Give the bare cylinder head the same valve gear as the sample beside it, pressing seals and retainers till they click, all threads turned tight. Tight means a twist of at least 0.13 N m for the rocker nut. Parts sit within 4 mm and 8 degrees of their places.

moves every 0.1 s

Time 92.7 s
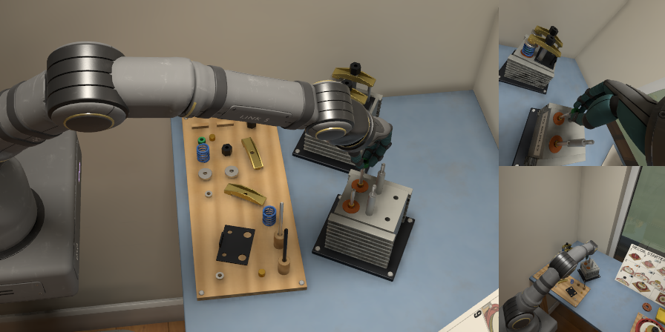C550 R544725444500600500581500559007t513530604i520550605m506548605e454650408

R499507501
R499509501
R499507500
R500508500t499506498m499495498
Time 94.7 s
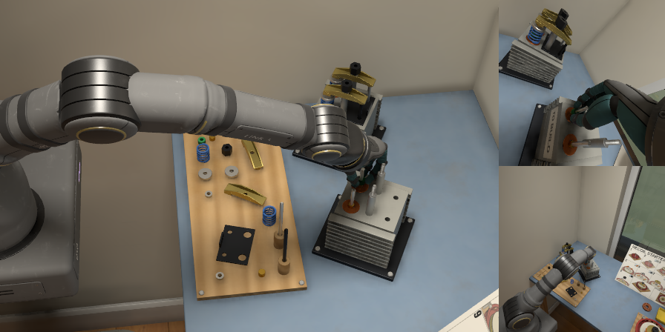C550 R544736445500600500581500559010t512527605i520552605m505549606e457655407

hold
Ri500499500m500502500
Ri500499500m500503500
R500498499t500499500i500500501
R500495499499500501500i500501500
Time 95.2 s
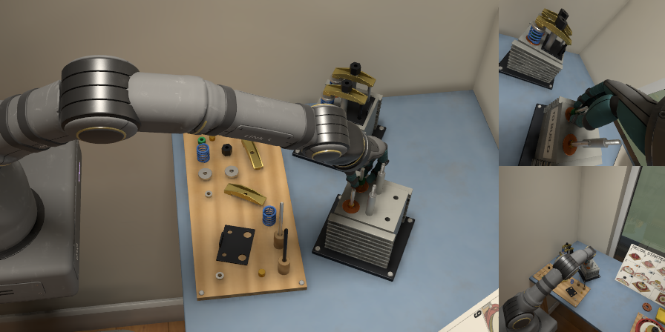C550 R544736445500600500581500559014t512526605i520552606m505553606e457655407

R500492501498500503500
R501491502496500506500m501500500
R501493502496500505500
hold
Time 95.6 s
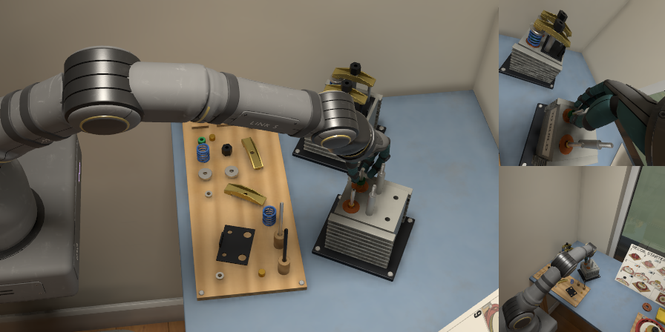C550 R544734445495600496580507559015t512526605i520553605m506553606e457654411

hold
hold
Rt500503500i500498500m500496500
Rt500506500i500496500m500494500
Rm500494499
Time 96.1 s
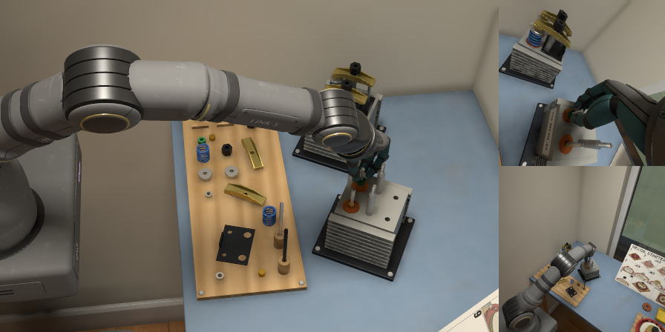C550 R544733445494600496580507559008t512529605i520551605m506549606e457654411

Rt500505500i500496500m500494499
Rt500505500i500496500m500494500
Ri500496500
Rt500500499i500495500m499500500
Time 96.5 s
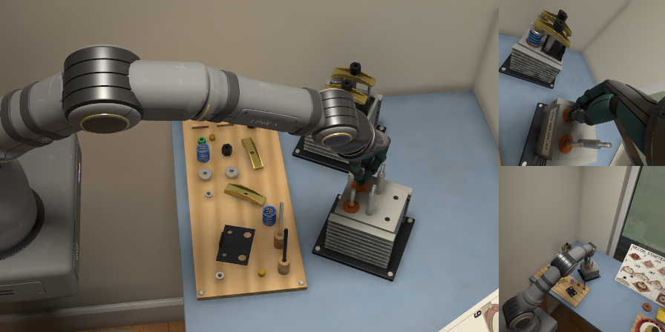C550 R544733445495600496580507559001t512532605i520546605m506544606e457654411

Rt500500499i500495500
Rt500506498i500499499m499496498
Rt501508498
R500500500
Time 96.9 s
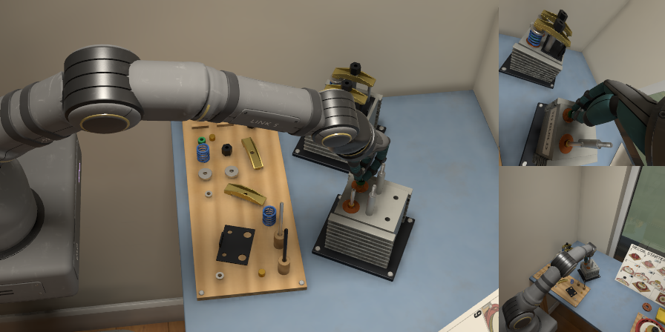C550 R544734445494600496580507559000t513533605i520544604m505542605e457654411

R500502500
R500505500
R501507500
R501509501t500506498
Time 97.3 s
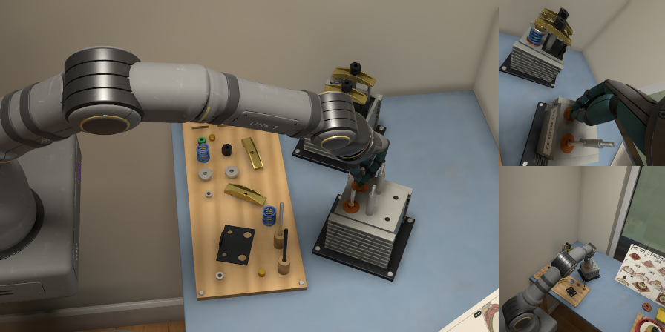C550 R544735445495600496580507559000t513534604i520544604m505540604e458655411

R501512501t500507498m500499500
R500515500
R500515500i500501501
R500513499
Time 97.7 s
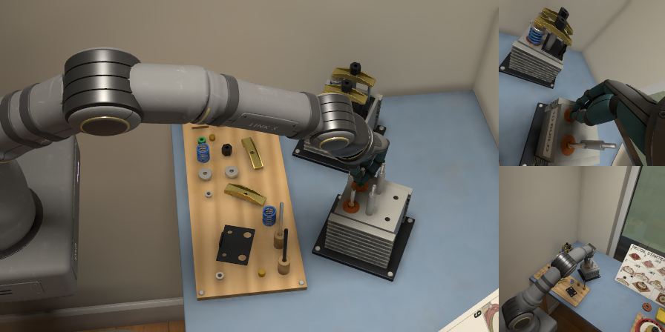C550 R544735445496600496581505559000t513532605i519542603m505538603e458655411

R500508499
R500502499
R500498499
R500496499
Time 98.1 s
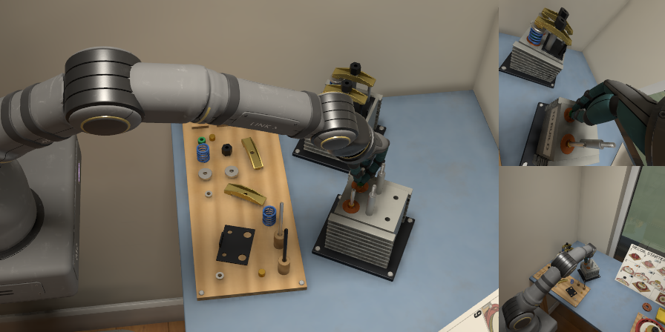C550 R544735445495600496580507559000t513533605i520544604m505539604e458655411

R500496500
hold
hold
hold
R501496501t500505499m500501500
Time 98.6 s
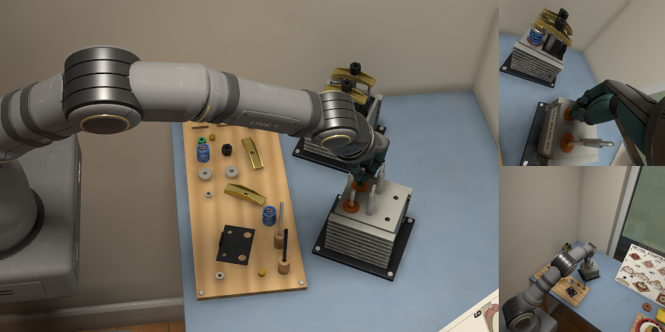C550 R544734445494600496580507559000t513534605i520545605m505540604e457654411

R501494501t500499499i500504500m501506500
R501491501t500493500i501508501m501512501
R501491501t500491500i501509501m501513501
R500491500t500491500i500506501m500511501
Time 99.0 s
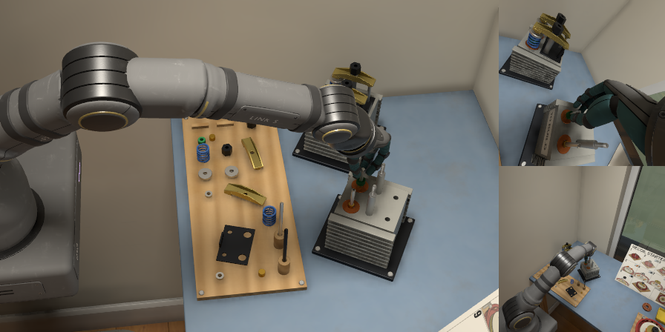C550 R544731445495600496580507559012t513527605i521552606m506551605e457654411

R500493499t500495500i500503500m500505500
R500495499
R500497500
hold
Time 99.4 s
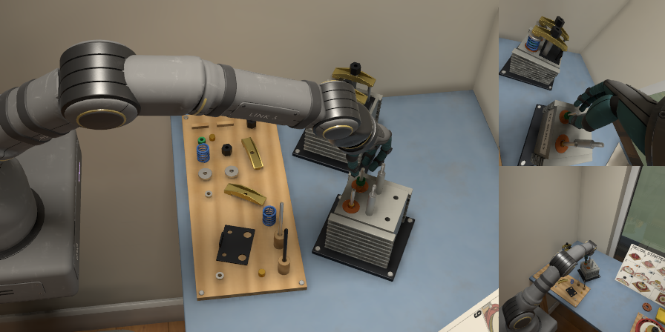C550 R544730445494600496580507559018t513524605i520554606m506555605e456653411

hold
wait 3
R500493499t500497500i500503500m500503500
R500486499
R497478501500498500500
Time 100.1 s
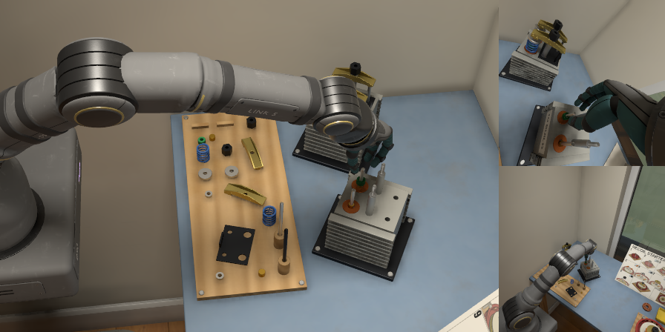C550 R544727445495600496580507559022t513522605i520556606m506557605e456652412

R493477504500495500500
R486486509501489500500
R479498513501484500500
R474509516501480500500
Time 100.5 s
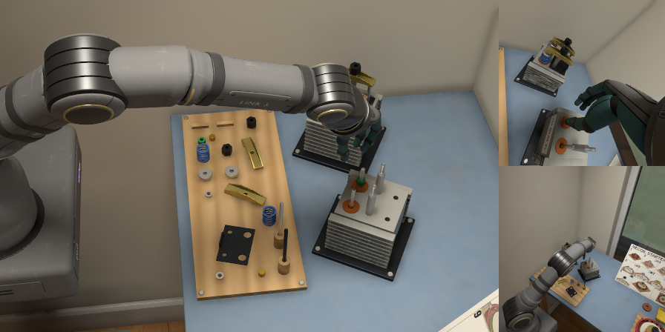C550 R539723449495600496571506570024t513521605i520557606m506557605e453649410

R472512518501479499500
R471514519501478499500
R471514518501478500500
R471514518501477500500
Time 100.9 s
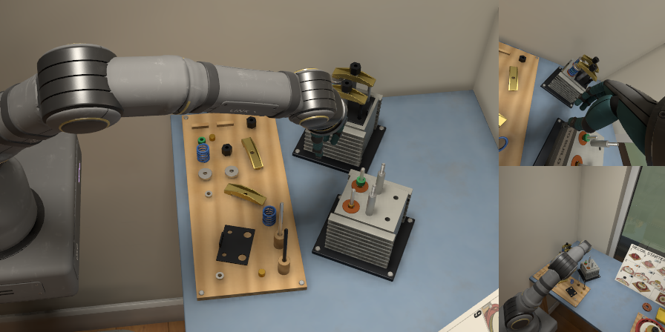C550 R528728455498600496550505586024t513521605i520557606m506557605e452649406

R471514518501477500500
R470514519501478500500
R470514518501478500500
R470514518501478500500
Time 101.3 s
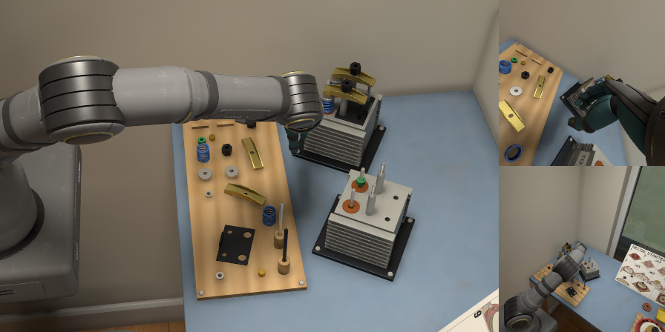C550 R518733462500600496524504597024t513521605i520557606m506557605e453651404

R471513518501477500500
R471513518501478501500
R471513518501478501500
R471514519501478501500
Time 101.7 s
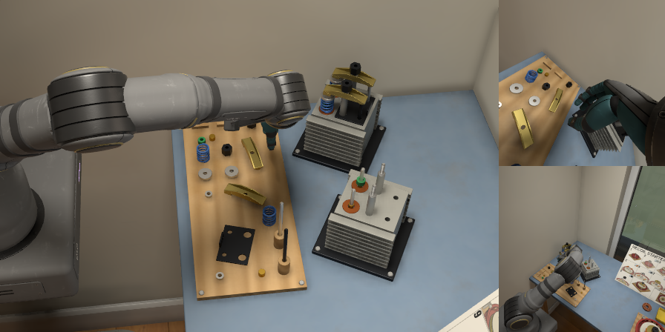C550 R507738469500600497496503600024t513521605i520557606m506557605e455654403

R471514519501478500500
R471514519501477500500
R471513518501478500500
R471514518501478500500
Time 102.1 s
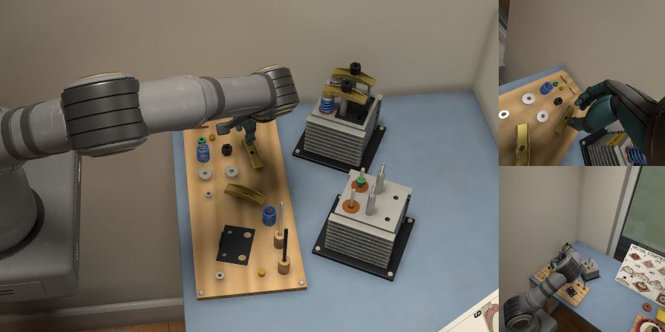C550 R497743476501600498469502595024t513521605i520557606m506557605e458658404

R471513518501478501500
R471513518501478501500
R472513518500479501500
R474512516500480500500
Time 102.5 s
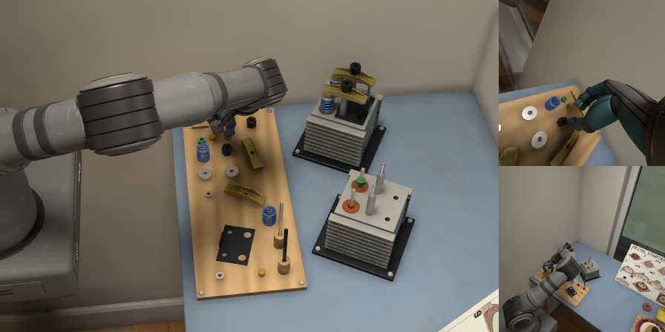C550 R488748482500600499447501585024t513521605i520557606m506557605e461662409

R477511514500482500500
R481509511501485500500
R484508510501488501500
R489506507501491501500
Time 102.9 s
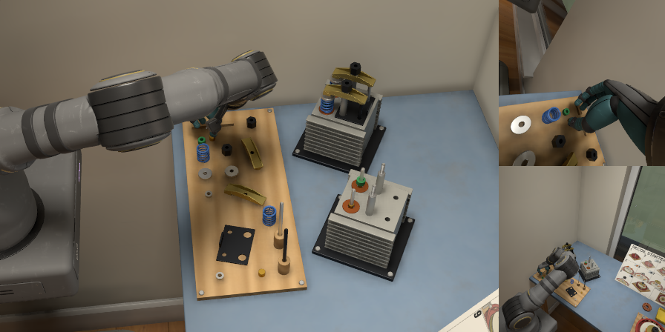C550 R480751487501600500431500573024t513521605i520557606m506557605e464665413

R492505505500494501500
R496503502500497500500
R498502501
hold
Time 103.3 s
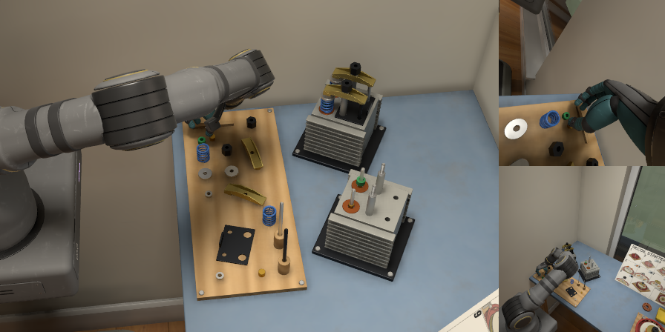C550 R478753488500600500427500569024t513521605i520557606m506557605e465666415

hold
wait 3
R499506499
R499512500
R498517500500499500500
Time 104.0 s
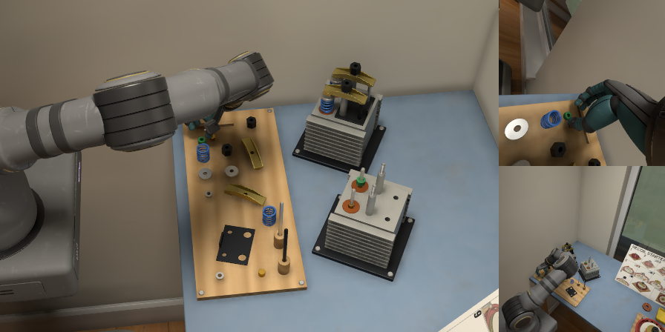C550 R478755488500600500428500569024t513521605i520557606m506557605e465667415

R499517500
R499515499
R500511499
R500506499
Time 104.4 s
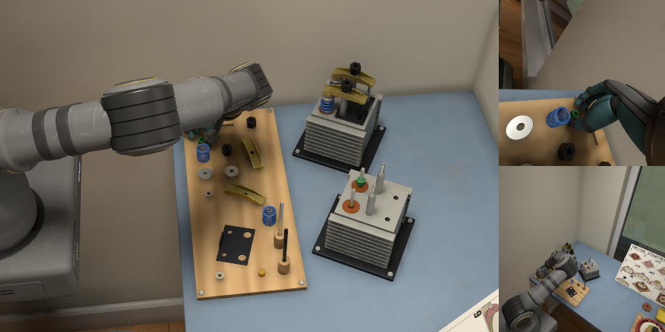C550 R478761489500600500427500568024t513521605i520557606m506557605e466671416

hold
hold
hold
Rt500506500i500494500m500495500
hold
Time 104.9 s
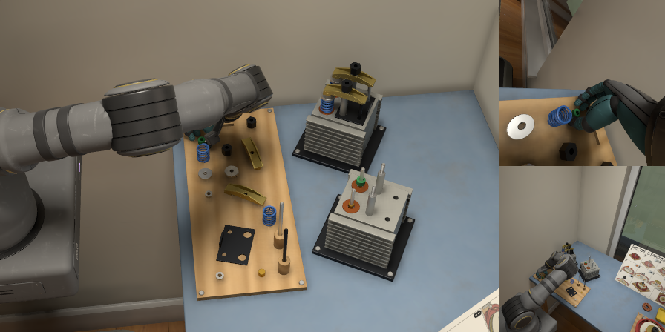C550 R478761488500600500427500568019t513523605i521555606m506555605e466671416

Rt500506500i500494500m500495500
Rt500505500i499493500m500495500
Rt500505500i499494500m500495500
Rt500505500i500493500m500495500
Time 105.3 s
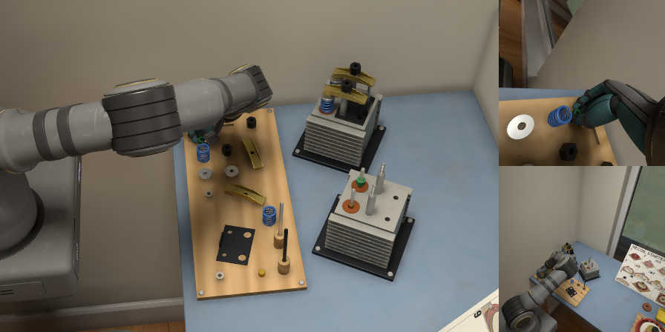C550 R478761488500600500427500568009t513528605i520548606m506550606e466671416

Rt500502499i500497499m500499499
Rt500507497i499497498m499498498
Rt501510497i499497498m499496498
Rt501508498i499498499m500497499
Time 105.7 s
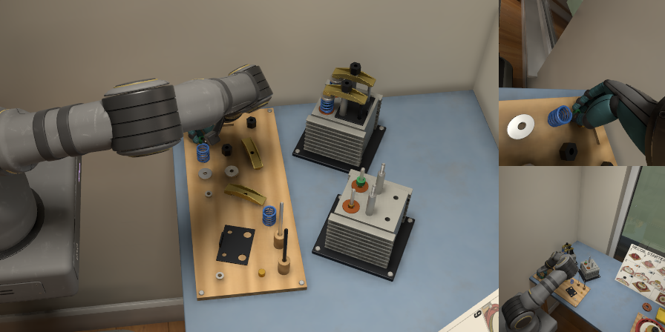C550 R478761488500600500427500568006t513530604i520546605m505550605e466671416

Rt500506499m500496499
Rt500504498
hold
Rt500505498
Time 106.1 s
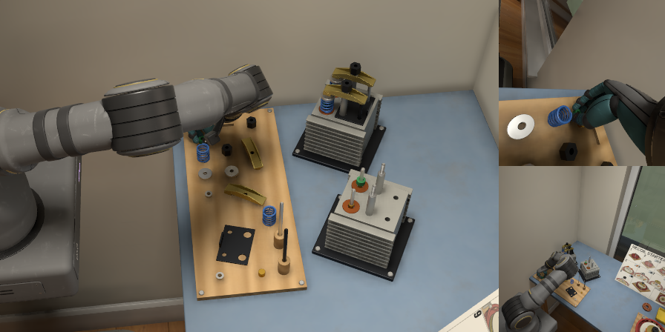C550 R478761488500600500427500568006t513529604i520546605m505550606e466671416

hold
hold
R500495500
R501490499500501500500m500496498
R504484496500504500500t500506498
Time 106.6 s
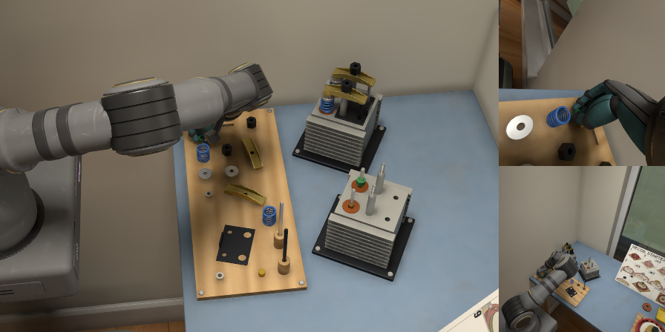C550 R478760489500600500427500568006t513529604i520546605m505550605e466670416

R507481493500507500500
R511482490500510500500
R514484488500512500500t500507498
R517487485500515500500i500497499
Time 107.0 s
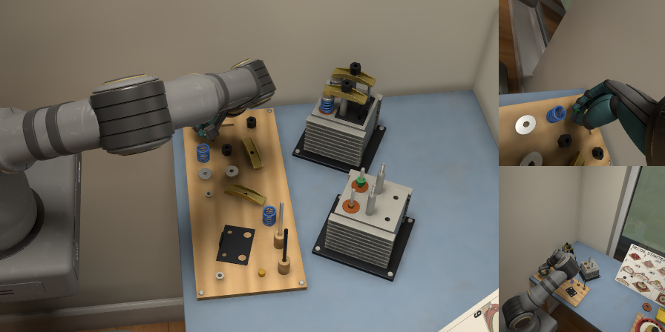C550 R481754486500600500435500576006t513530604i520546605m505550605e464666412

R519488483500517500500m500495498
R521489481500519500500t499507498
R523489480500520501500
R524488479500521500500
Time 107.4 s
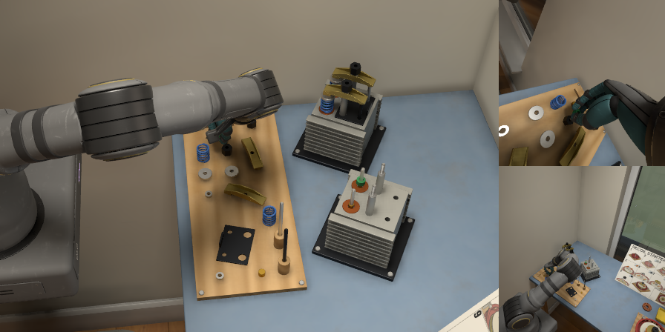C550 R488750479500600500454500589006t513530604i521545605m506550605e461662406

R524488478500521500500i499498499
R524488478500521500500t500508498
R524488479501521500500
R525488479501521500500
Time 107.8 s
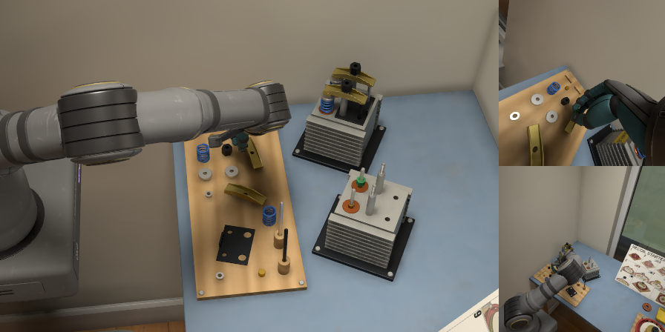C550 R497745472500600500478500598006t513530604i520545605m506550605e457658401

R524488479500521500500
R524488478500522500500
R524488479500522500500
R524488479500522500500
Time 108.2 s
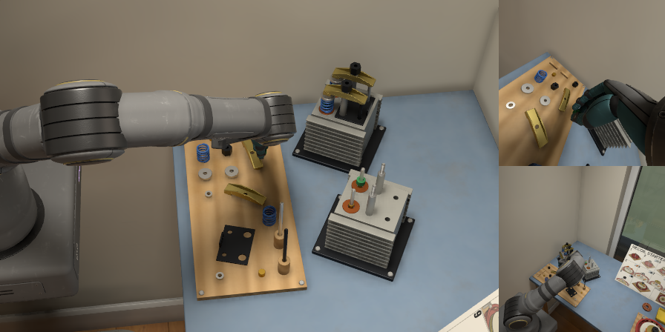C550 R504742465500600500502500600006t513530604i520546605m506550605e453654398

R524487479500521500500
R524488479500521500500
R524488479500521499500
R524488479500521499500
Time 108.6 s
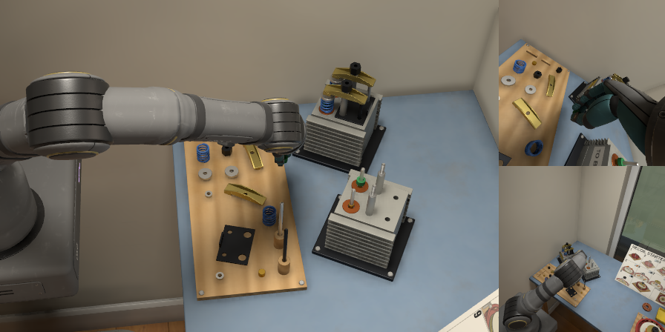C550 R514737456500600500531500595006t513530604i520546605m506550605e450651397

R524487479500521500500
R525487478500522500500
R524488479500522500500
R524488479499521500500
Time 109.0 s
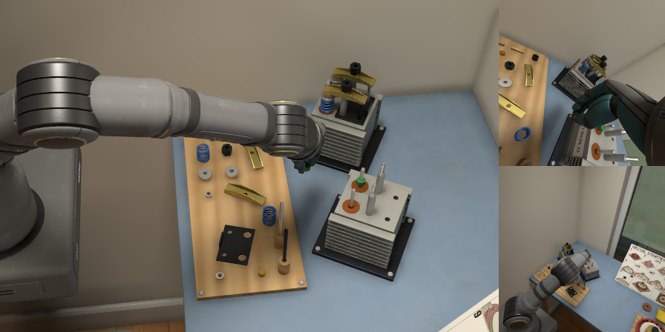C550 R523732449500600501556499583006t513530604i520546605m506550605e448647399

R524488479499521500500
R524488480500521500500t501507498m499494497
R523489480500520499500
R521489482500518499500
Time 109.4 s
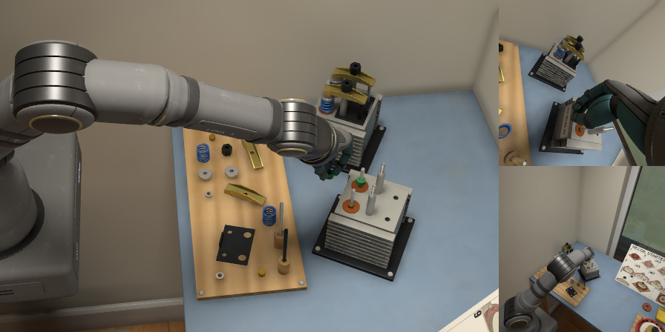C550 R531728441500600500575500566006t513530604i520546605m505550605e447645403

R519490484500516500500
R515492487500514500500
R513494488500512500500
R509496491499509500500
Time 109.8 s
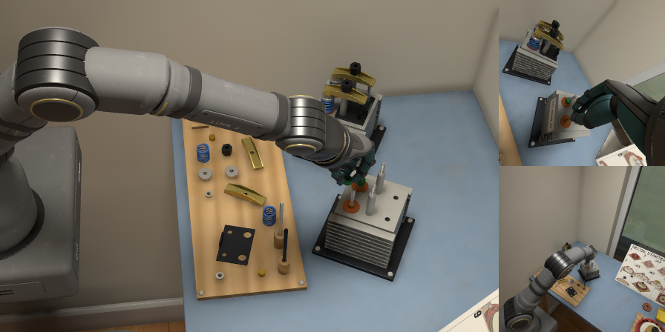C550 R536726437500600501585500553005t513530604i520546605m505550605e447644407

R507498494500506500500
hold
R502500498500502499500
hold
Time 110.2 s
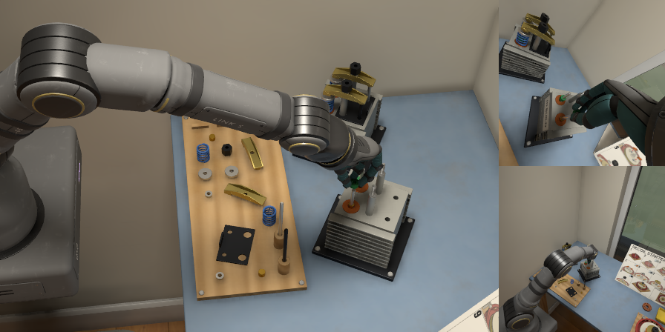C550 R539725435500600501589500546005t513530604i520546605m505550605e447644408

hold
hold
hold
Rt499508498
hold
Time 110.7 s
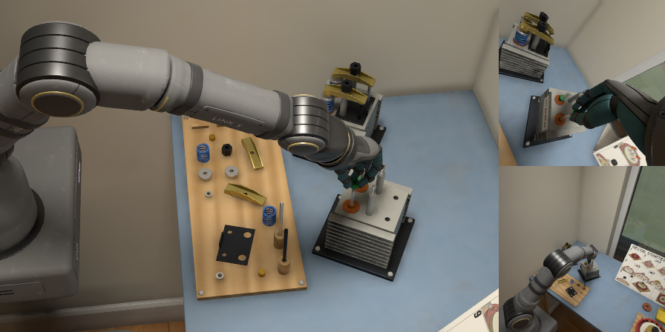C550 R539725435501600500589499546005t513530604i520546605m505550605e447644408

R500500500500500501500
hold
hold
R500504500
